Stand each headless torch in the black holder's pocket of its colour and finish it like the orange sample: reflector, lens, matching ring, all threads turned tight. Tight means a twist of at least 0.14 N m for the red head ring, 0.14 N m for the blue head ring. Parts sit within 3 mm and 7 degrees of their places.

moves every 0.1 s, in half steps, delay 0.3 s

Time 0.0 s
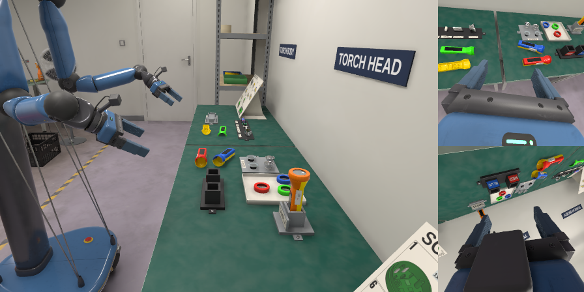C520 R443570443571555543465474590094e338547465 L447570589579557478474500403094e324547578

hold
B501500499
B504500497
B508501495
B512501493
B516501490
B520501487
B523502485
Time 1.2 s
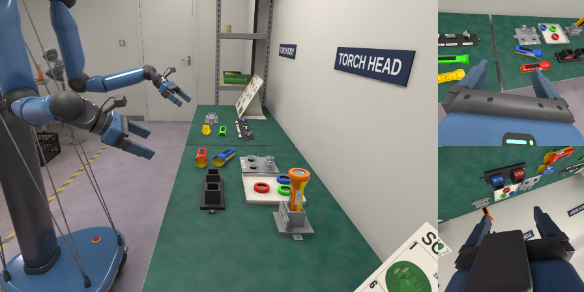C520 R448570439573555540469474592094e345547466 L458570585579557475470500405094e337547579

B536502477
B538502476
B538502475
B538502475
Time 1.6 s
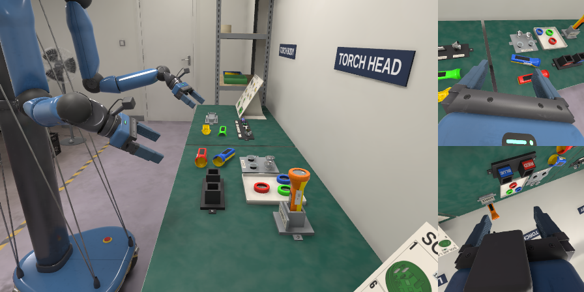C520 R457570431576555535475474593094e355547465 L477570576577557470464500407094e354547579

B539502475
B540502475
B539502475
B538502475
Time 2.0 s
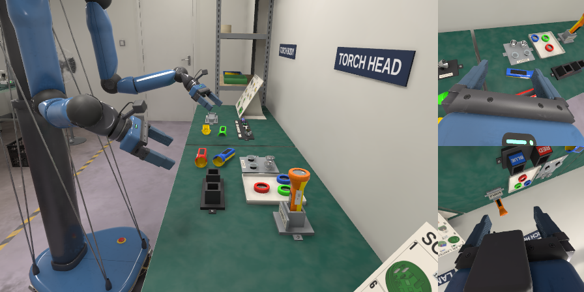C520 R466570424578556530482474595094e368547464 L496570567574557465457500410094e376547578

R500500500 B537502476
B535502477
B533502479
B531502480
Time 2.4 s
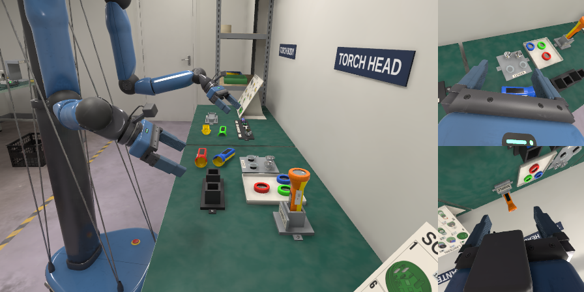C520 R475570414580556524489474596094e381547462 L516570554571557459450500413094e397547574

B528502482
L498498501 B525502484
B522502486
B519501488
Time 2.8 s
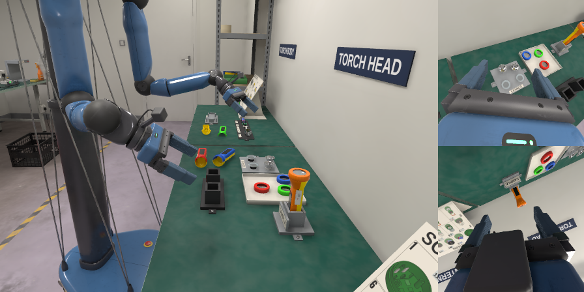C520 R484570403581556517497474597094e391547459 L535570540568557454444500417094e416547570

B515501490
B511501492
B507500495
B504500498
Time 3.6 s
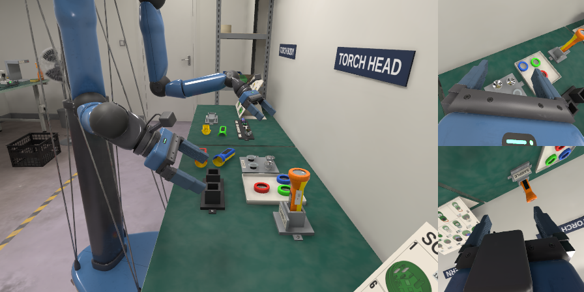C520 R490570395582556512503474597094e401547456 L550570528565557449439500421094e432547565

hold
R502506522499494502500 L501500502505504496500
R504512549499488502496 L499500504512508492500
R506518577497482505500 L498498507521514487500
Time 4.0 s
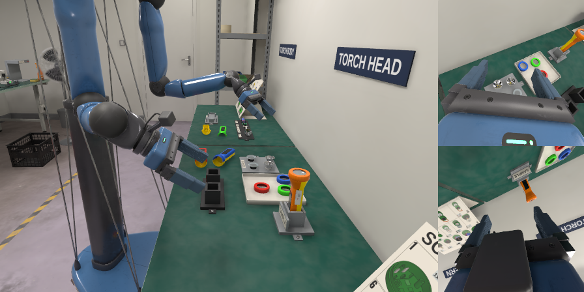C520 R489570395582555512503474597094e401547456 L549570528565557449439500421094e432547566

R509524600495478506494 L499498511530522483496
R511524607495476506500 L500498515539528478500
R511526607495474506500 L501498516546534474494
R511526607495472506500 L501496516554540470500
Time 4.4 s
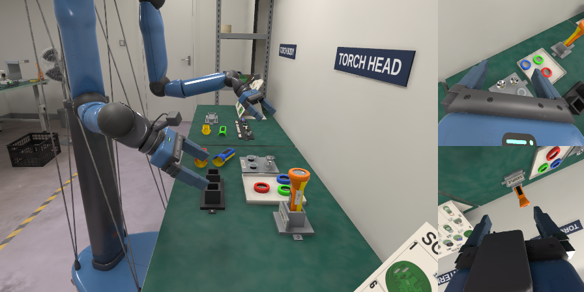C520 R490573405579558518495476597094e399547460 L549570529565558451434511425094e432547566

R508526606495474506495 L499496519557542468500
R508526606493474504500 L499498519558542470500
R508526606493472504500 L499498519558544470496
R508526606493472504500 L499496519560546472500
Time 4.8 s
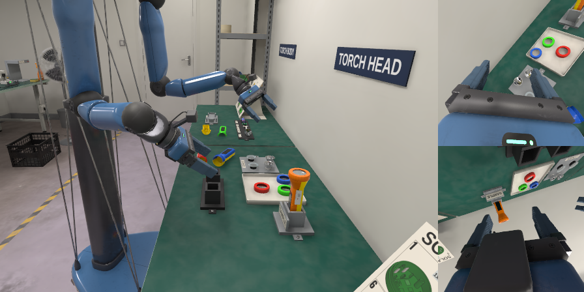C520 R493579429572562531477479595088e393547466 L549570533565561455424547455088e433547566

R508526606493472504495 L500498521559546474500
R510526605492472502500 L499498519559546474500
R510526605492472502500 L499496519559546474495
R510526605492472502500 L499496519560548476500
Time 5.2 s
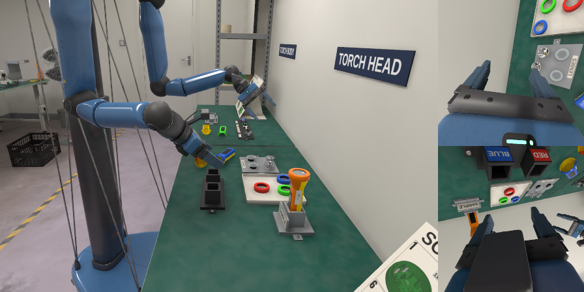C520 R495585453562567541459483590083e389547467 L549569537565565461432573508084e433547566

R510524605492472500495 L500498521560548478500
R510524603492472500500 L500498521559548481500
R510526603492472500500 L499496519559548482496
R510526605491472498500 L499496519559548482500
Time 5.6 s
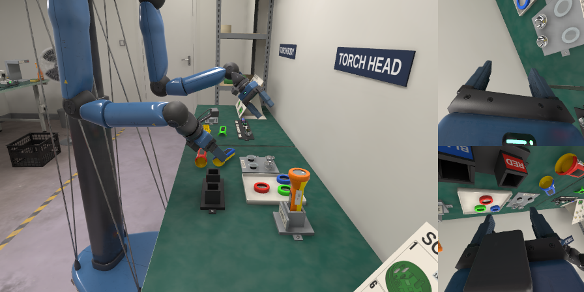C520 R497591477551571548441488580078e389547464 L549569541566568468460568562079e433547566

R510524605491472498495 L500496521559550482500
R512524603491472498500 L500498521560550484500
R512524603493470498500 L500498521561550486495
R511524601493472498500 L500496521561550488500
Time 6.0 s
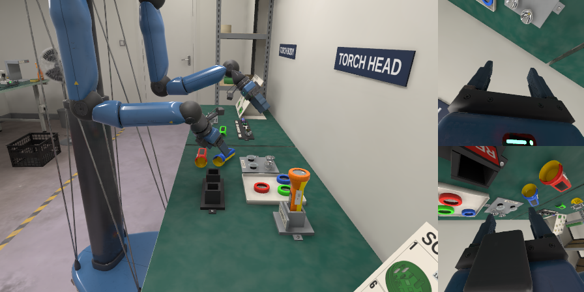C520 R499597500540575553425494566073e397547463 L549568546566571476498534594075e433547566

R512526590493476498500 L500496521560550491500
R513530565496484499500 L497496520560552493500
R512530540500494500497 L497496520560552493496
R508518519500498500497 L499496519560550493500
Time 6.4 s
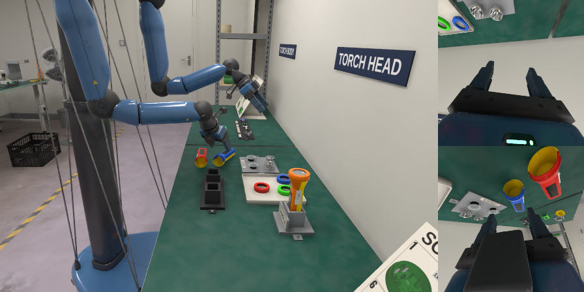C520 R501603523529578555412498548068e409547467 L549567550566573484537487592070e434547566

R501504504499500498497 L497496520561550495500
L497496520560552499500
L498496521561552501495
L500496523561552501500
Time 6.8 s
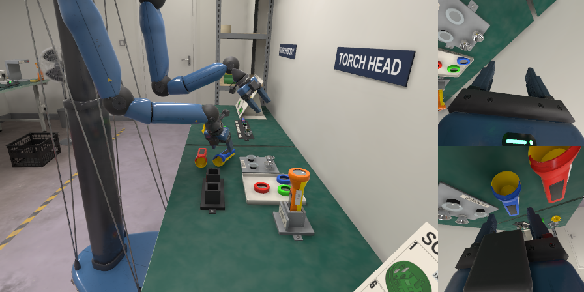C520 R504609533525579556409500541068e417545471 L549567555566575493565448556066e434547565

R502500499 L500498521559552503500
L500496521560552505500
L500496521560552505496
L497494520560552507500
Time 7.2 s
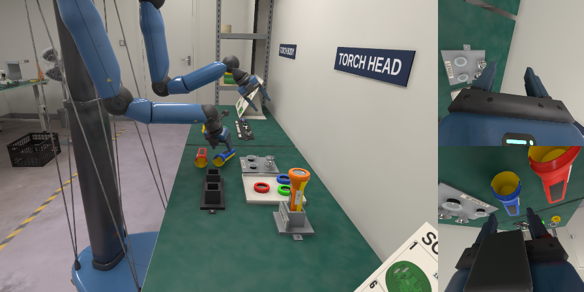C520 R504609533526579556409501541065e416545471 L549566560565576502576435498061e435547565

L497494520559550510500
L499496519555548511500
L499498519551546510496
L499496517543538510500
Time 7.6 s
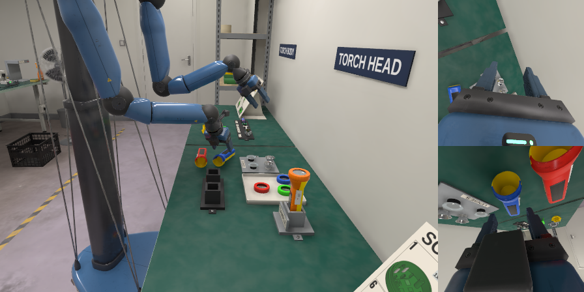C520 R504609533526579556409500541065e417545471 L549565564565576510568449448057e435547565

L500496513536528508500
L500496508524520505500
L499498504516514504500
hold
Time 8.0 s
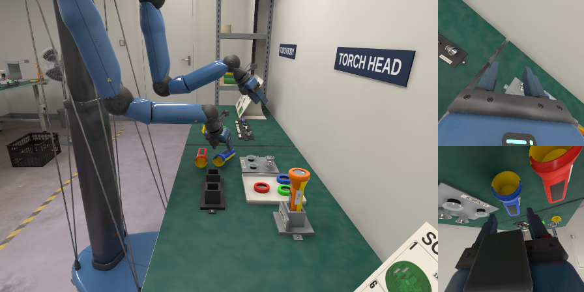C520 R504609533526579556409500541065e417545471 L548564569563575518542486410053e436547565

hold
L501500502500500500500
hold
hold
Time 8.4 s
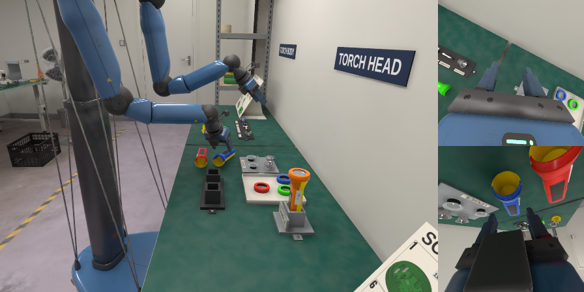C520 R504609533526579556409500541065e417545471 L548564570564574521532500405053e436547565

R504516513
R510534526
R512546534
R513552536
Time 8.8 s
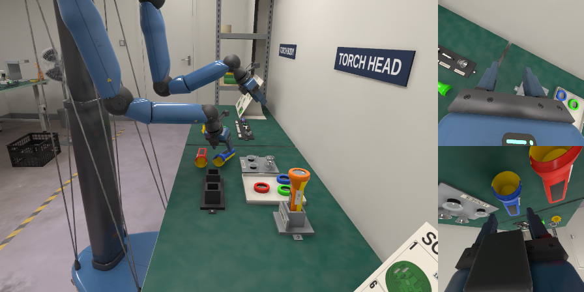C520 R504609533526579556409500541065e417545471 L548564570564574521532500405053e436547565

R511542530501500502500
R508526521
R503512510
hold
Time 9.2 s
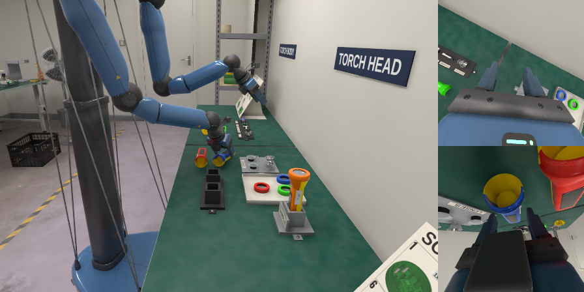C520 R506617539526579556409500541065e424542476 L548564570564574521532500405053e436547565

hold
R500500500500500500460
R500500500500500500460
R500500500500500500460
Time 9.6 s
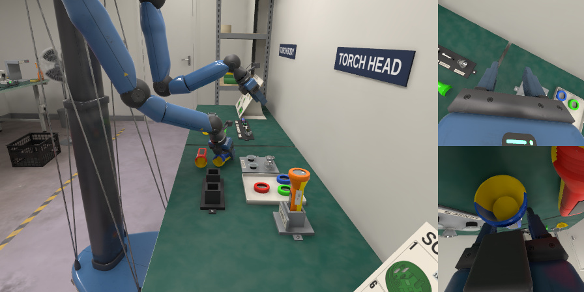C520 R508622543525579556409500541065e429540478 L549564570564574521532500405053e436547565

R500500500
hold
R500498500500500500460
R500498500500500500490
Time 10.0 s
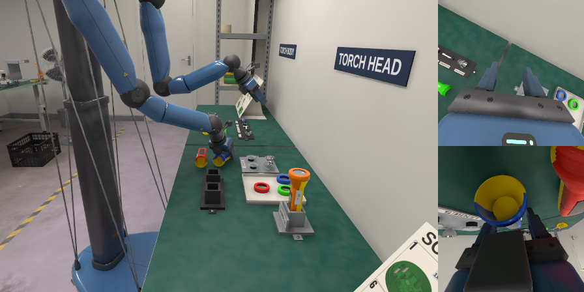C520 R507623543525579556409500541065e429540478 L549564570564574521532500405053e436547565

R500498500500500500490
R500498500500500500490
hold
hold
hold
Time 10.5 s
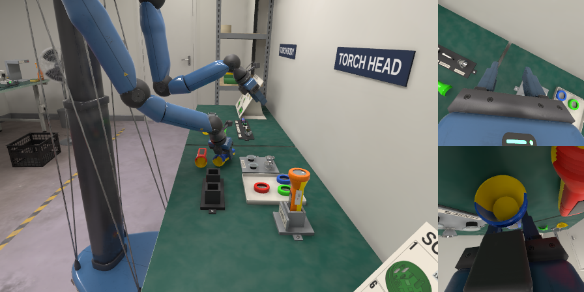C520 R508622543525579556409499541043e429540478 L549564570564574521532500405053e436547565

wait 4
R500480500496494495500
R499454498490488493500
R498428492484482488500
R497414484480474481500
R496432466478472475500
R495456447481470470500
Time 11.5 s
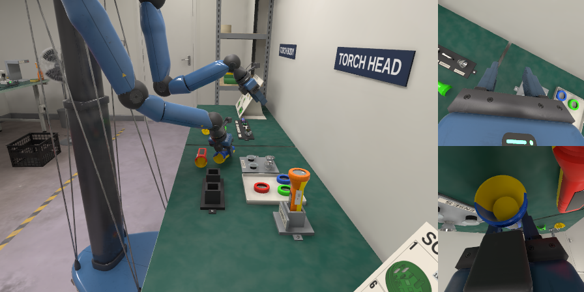C520 R508618543525581554407504537043e426541478 L549564570564574521532500405053e436547565

R492472429481468464500
R490478415477464459500
R490482409473464458500
R490482409469464459500
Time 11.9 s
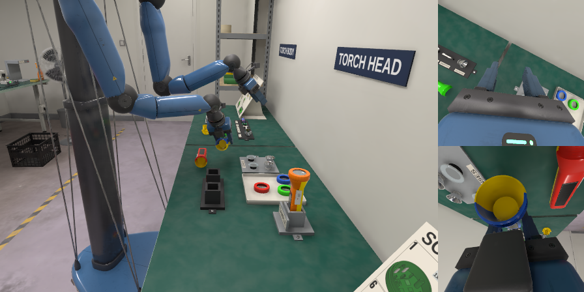C520 R507604537528584547404522518043e418544473 L548564570564574521532500405053e436547565

R488480410467464460500
R490480409464466463500
R490482409462466463500
R490482409459466466500
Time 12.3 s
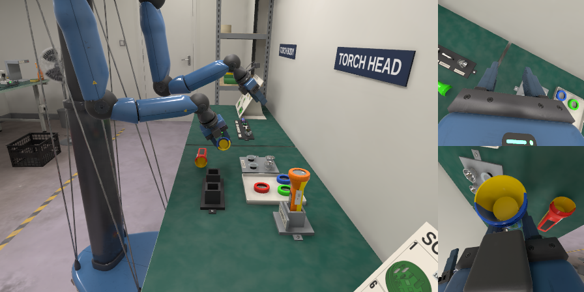C520 R504598516543581540418554481043e404547465 L549564570564574521532500405053e436547565

R488482410457468469500
R488480410456468469500
R488480410452470472500
R490482411449472475500
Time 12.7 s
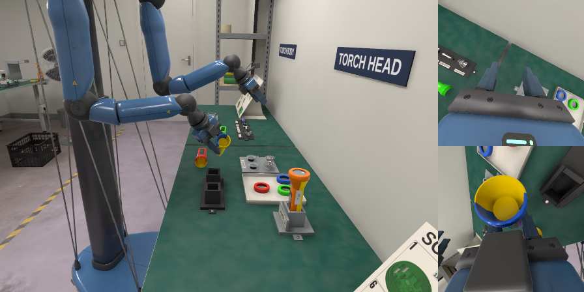C520 R502594495556577530444562445043e390547461 L549564570564574521532500405053e436547565

R490482411448470478500
R489480412448472480500
R488482418451476483500
R491486428455480488500
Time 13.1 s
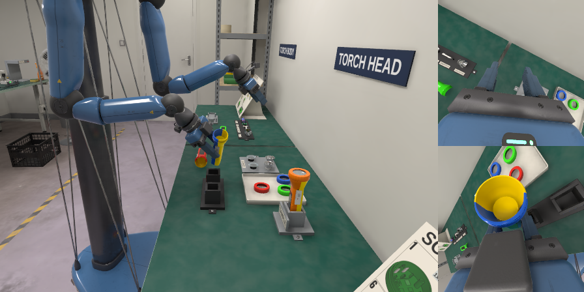C520 R499590478565573520470549418043e380546462 L548564570564574521532500405053e436547565

R494492443464484492500
R495502462476490495500
R496520480487494498500
R500532494
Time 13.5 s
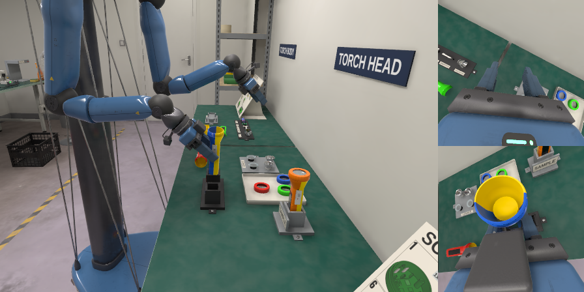C520 R496586459572569507494516402043e374545466 L548564570564574521532500405053e436547565

R500522500
R500506500
hold
hold
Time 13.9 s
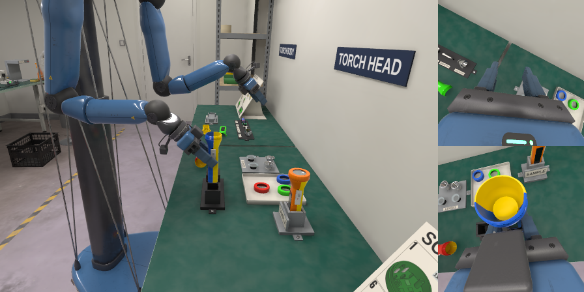C520 R495588452574567501501500400043e374544468 L548564570564574521532500405053e436547565

R500508500
R500516500499500498500
R500516500
R498514501
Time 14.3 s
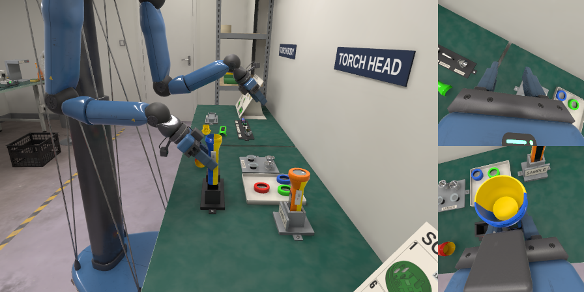C520 R495591452574567501501500400043e374544468 L548564570564574521532500405053e436547565

R498514501
R500514500
R500508500
hold
